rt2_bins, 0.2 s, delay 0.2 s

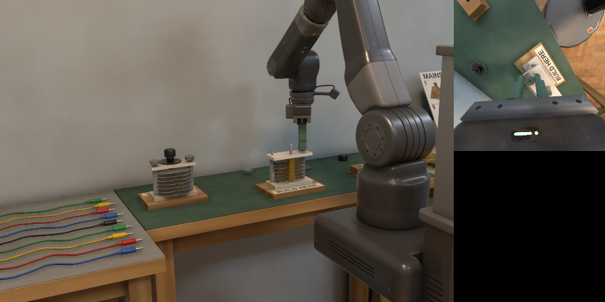R 486 -37 120, 0 0 -100, -85 53 0, 23. Base. Camera -826 749 494, 89 -38 -25, -40 -92 -3

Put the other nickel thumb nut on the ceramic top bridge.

0 128 128 128 128 128 129 172 128 128 128
